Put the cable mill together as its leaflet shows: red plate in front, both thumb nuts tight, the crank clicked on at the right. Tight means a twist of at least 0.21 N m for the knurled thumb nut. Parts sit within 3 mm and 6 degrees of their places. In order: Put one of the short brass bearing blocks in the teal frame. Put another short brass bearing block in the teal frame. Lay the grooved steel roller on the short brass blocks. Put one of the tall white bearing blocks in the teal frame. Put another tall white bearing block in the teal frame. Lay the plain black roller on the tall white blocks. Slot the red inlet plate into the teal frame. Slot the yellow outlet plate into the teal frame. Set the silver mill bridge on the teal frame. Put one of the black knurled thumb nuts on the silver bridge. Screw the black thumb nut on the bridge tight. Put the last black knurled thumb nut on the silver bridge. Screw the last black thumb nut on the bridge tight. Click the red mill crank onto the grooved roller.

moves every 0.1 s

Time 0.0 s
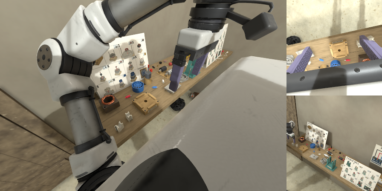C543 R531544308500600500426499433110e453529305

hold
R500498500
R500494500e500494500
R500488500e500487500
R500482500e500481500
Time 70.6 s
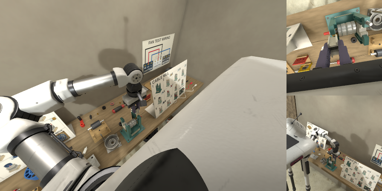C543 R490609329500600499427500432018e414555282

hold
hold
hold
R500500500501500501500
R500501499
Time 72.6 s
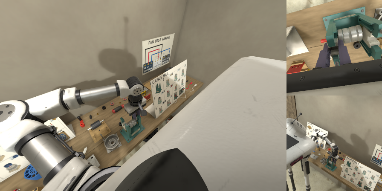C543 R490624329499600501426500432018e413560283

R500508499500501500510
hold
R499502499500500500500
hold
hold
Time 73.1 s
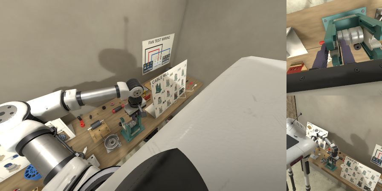C543 R490626328499600501426500433028e413561283

hold
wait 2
R500484500
R500468501500500500525
R499457500500498500500
R496455500500494500500
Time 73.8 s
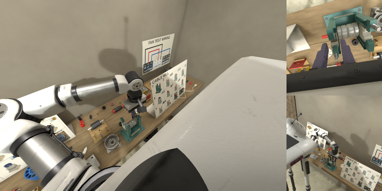C543 R490614328499600501427500432031e413556282

R482462500500487500500
R467475500500481500500
R457490500500476499500
R455502500500474499500
R456511500500473500500
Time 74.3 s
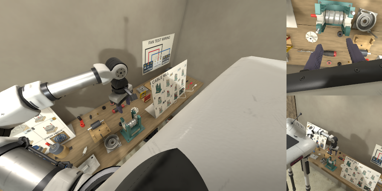C543 R473604328499600501455501411053e408552266

R457514500500472500500
R458516500500472500500
R459517500500472499500
R460519500500472500500
R461520500500471500500
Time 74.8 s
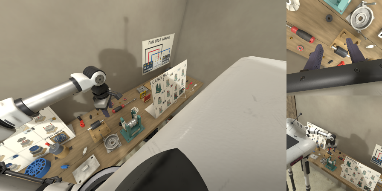C543 R451612328499600501506501400053e404554251

R462522500500472500500
R461523499500473500500
R461525500500474500500
R462526500500475500500
R467526500500479500500
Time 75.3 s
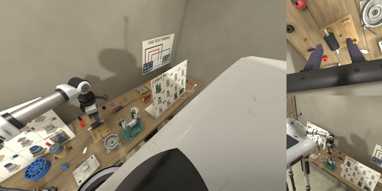C543 R430625328500600500554500416053e402559243

R473525499500484500500
R483524500501490500500
R493521500501495501500
R498512500
R500504500500500500500
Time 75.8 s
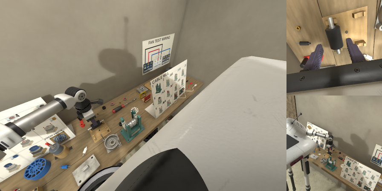C543 R422636327500600500567501426053e401564241

hold
hold
R500511499
R500521499499499500500
R500523499
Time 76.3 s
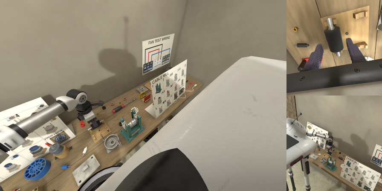C543 R422641327500600500568500426053e401566242

R500519500
R501516499
R500512500
R500506500
hold
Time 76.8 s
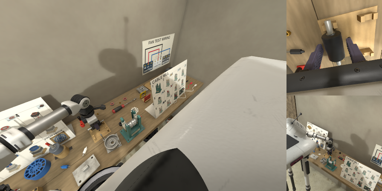C543 R422648327500600499568499427053e400570243

R500500500
R500500500500500500477
hold
hold
hold
hold
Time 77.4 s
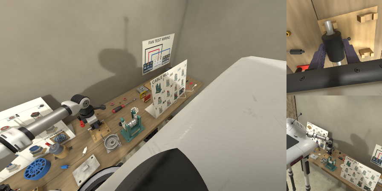C543 R422648327500600499568500427040e400570243

hold
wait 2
R500484500
R501468500
R506455500
R513449499
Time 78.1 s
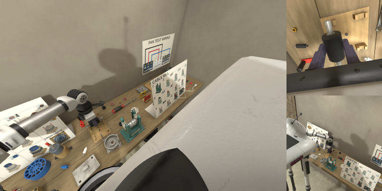C543 R423637327500600499568499427039e401564242

R522451498
R530456497
R537462496
R541465496
R544469496e506484513
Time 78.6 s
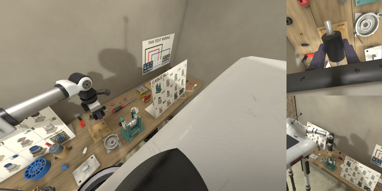C543 R440616325500600499568500427039e405552243

R546472496e502498518
R548476496e502499522
R549479495e505494525
R551483495e505500532
R551488495e507499534
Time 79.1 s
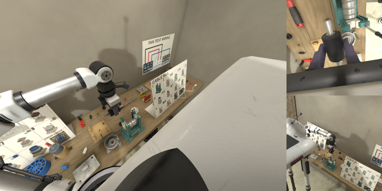C543 R465604323499600499568500427039e407550256

R549499495e511495534
R544511495e512494532
R528524497e506502522
R510531500e500509511
R500530500e497512505
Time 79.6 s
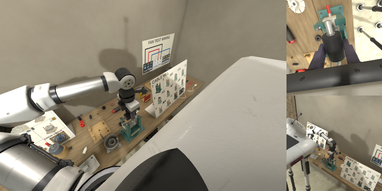C543 R483612322499600499568500427039e410550270

R499523500e497509503
R500511500e499504501
R500502499
hold
R500498500
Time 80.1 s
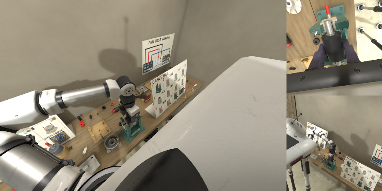C543 R483619322500600499568500427039e410552271

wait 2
R500499500
R500501500
R500503500
R500504500
R500503500
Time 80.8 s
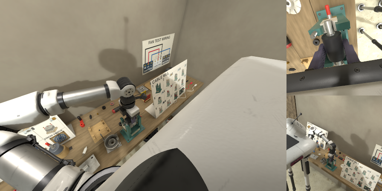C543 R482621322500600499568500427039e410553271

R500503500
R500504500
R500504500
R500503500
hold
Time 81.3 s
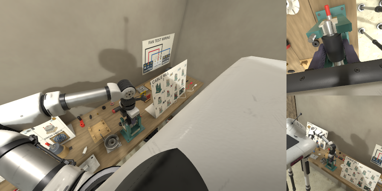C543 R482624322499600499568500427039e409554272

hold
hold
R500500499500500500510
hold
hold
R500500500
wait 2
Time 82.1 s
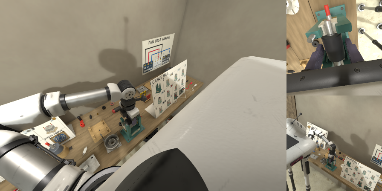C543 R482624322499600499568500427049e409554272

R500491500
R500476500
R500461500500500500473
R501451500e502491497
R502447504e502499505
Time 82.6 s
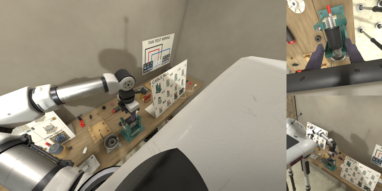C543 R483609322499600499568500427049e410550270

R504448510
R508453520
R513459530
R516467539
R517473544
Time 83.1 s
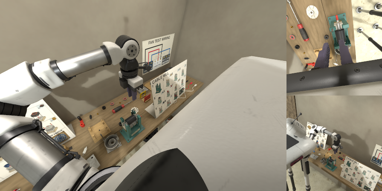C543 R487585334500600499568499426022e418542280

R518478546
R519482547
R520486549
R520489550
R520495551
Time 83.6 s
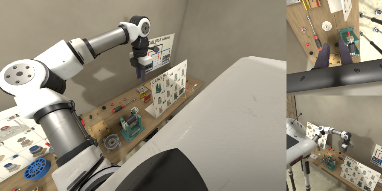C543 R497576360500600498568499426022e436538299

R520502551
R519513548
R517526543
R513538534
R509548524502500500500
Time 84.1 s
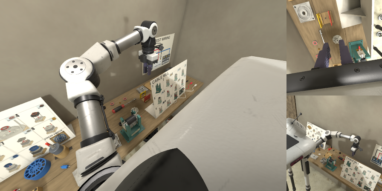C543 R506584383500600498568499426022e453544315

R505553515
R503555509
R502555505
R501555502
R500552501
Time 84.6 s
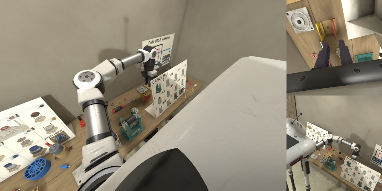C543 R508613388500600500568500427022e451558319

R500547500
R500539500
R500530500
R500520500
R500509500
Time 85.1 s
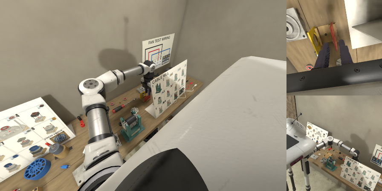C543 R508632388500600500568500427022e450567321

hold
hold
R499506500
R498513500
R499515500
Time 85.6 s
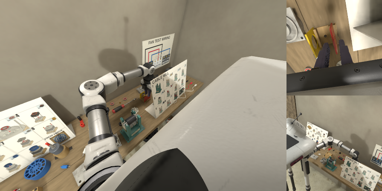C543 R508636388500600500568500427022e450569321

R500511501
R500506501
hold
hold
R500500499500500500478
hold
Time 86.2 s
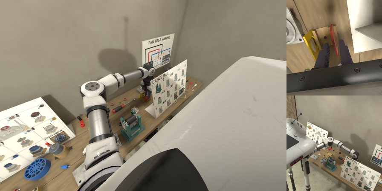C543 R508639388500600500568500427022e450570321

hold
hold
hold
hold
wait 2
R500484501
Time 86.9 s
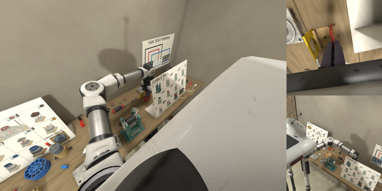C543 R508639388500600500568500427004e450570321

R500467501
R500453500
R500449499
R500446500
R501446499
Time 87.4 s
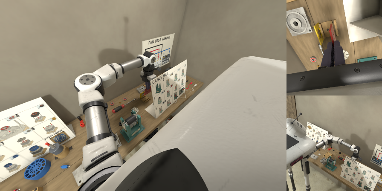C543 R508615388500600500568500427004e451559319

R500446498
R500447497
R499447495
R498448492
R496449486
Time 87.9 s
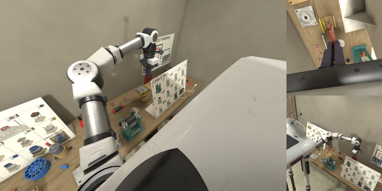C543 R507587386500600500568500426004e454546316

R494451481
R492456473
R490461467
R488468461
R486474456
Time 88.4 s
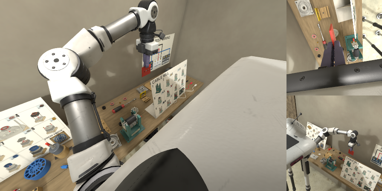C543 R503565371500600500568500426004e448534306

R486481453e471497477
R485486451e470506480
R485492450e469505476
R484496449
R485500448
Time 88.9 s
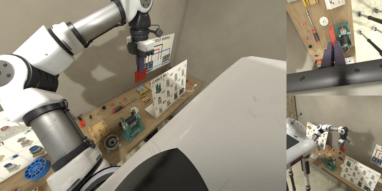C543 R496558344499600501568501426004e432534291

R485506450
R485516453
R486525457
R490536466e476516474
R493545476e480517479
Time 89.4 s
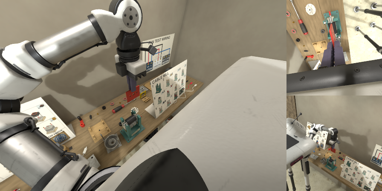C543 R489568321499600501568501426004e418539275

R495551486
R497551493
R499547497
R500540499
R500532499
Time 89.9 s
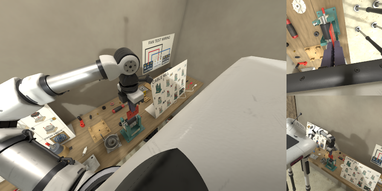C543 R487594317499600500568500427004e411549272

R500524500
R500513500
hold
R500500500
R500500500499500500500
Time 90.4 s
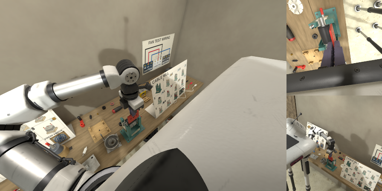C543 R487600317499600500568500427004e410552272

hold
hold
R500499499
R499500498
R499503499
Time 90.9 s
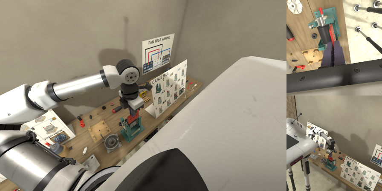C543 R487600316499600499568500427004e410552272

R500505500
R500505500
R500505500
R500505500
R500506499
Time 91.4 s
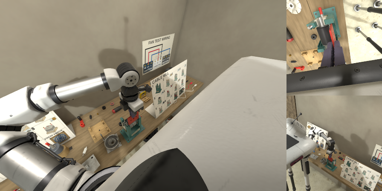C543 R487603316500600499568500427004e410553273

R500506499
R500505500
R500505501
R500505500
R500504500
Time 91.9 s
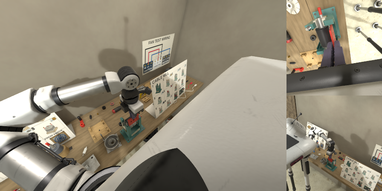C543 R487606316499600499568500427004e410555273

R500502500
hold
hold
R500508499
R500516499
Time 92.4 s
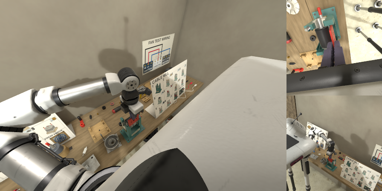C543 R487608316499600499568500427004e409555273

R500519499
R500518500
R500515500
R500512499
R500509499
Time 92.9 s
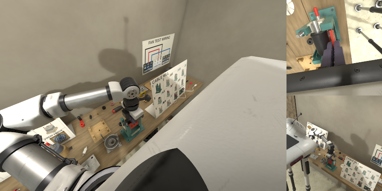C543 R487617316499600499568500427004e409559274

R500507500500500500510
R500504500500500500505
hold
hold
hold
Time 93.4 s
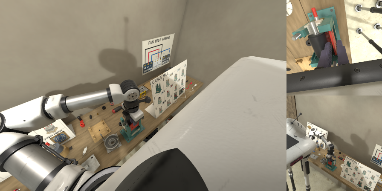C543 R487619316500600499568500426013e408560274

hold
hold
hold
R500485500
R501469502500500500515
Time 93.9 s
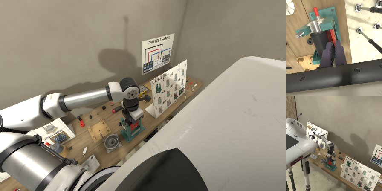C543 R487615316499600499568500427007e409559273

R502462512
R504462524
R506468536
R507476544e518492529
R507482548
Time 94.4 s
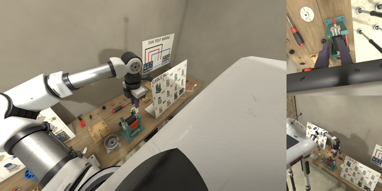C543 R490598333500600499568499426022e415551282

R507486549
R508490550
R508494551
R507497552
R507501552
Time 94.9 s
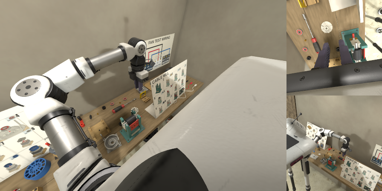C543 R493594360500600498568499426022e428550298

R508506552
R508510551
R507516549
R506523546
R506531542
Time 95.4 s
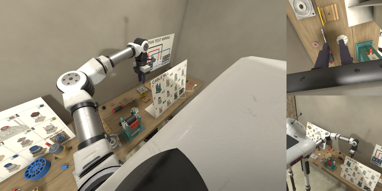C543 R497602386500600498568499426022e443555314

R505537537502500501500
R504543530
R503546523
R502545514
R501541507
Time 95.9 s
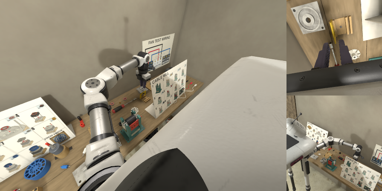C543 R498624398500600499568500427022e452566322

R500533503
R500525501
R500514500
hold
hold
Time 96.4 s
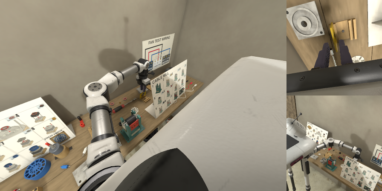C543 R498633399500600500568500427022e452572322

R499507500
R499514500
R500515500
R500511500
R500506500
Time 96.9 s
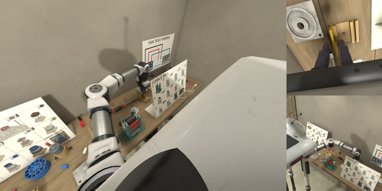C543 R498638399500600500568500427022e452574322

hold
hold
R500500500500500499478
hold
R500500500500500500500
hold
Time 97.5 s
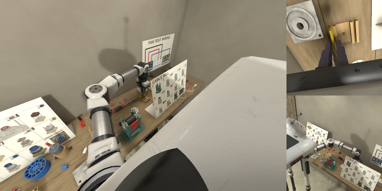C543 R498639399500600500568500427004e452575322

hold
hold
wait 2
R500485500
R500468500
R499455498
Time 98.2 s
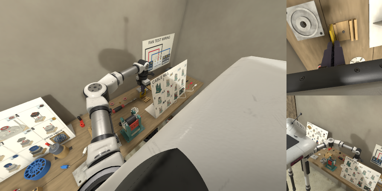C543 R498632399500600500568500427003e452571322

R498451495
R496451488
R494454480
R492458471
R489463465499500500500
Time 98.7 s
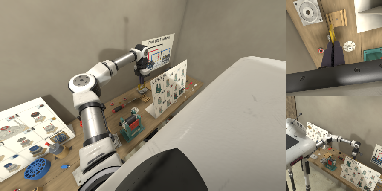C543 R496607390500600501568500426003e446558316

R487469461
R486474457
R486478455e470490472
R485481454
R485485452
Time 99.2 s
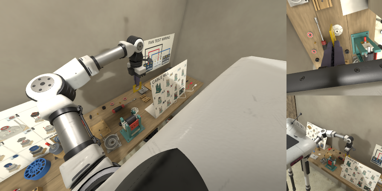C543 R489594367500600500568501426003e430551301

R485487451
R484491451
R484494451
R484499450
R485505452
